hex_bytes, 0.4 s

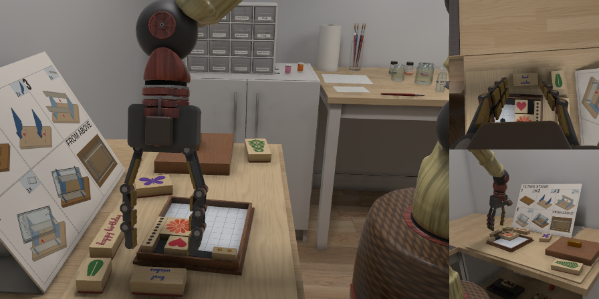R -81 336 541, -2 95 -30, -100 1 8, 75. Camera 1216, 0 36 93, 100 -1 0

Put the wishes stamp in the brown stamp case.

8318238F48058D27CB5F9
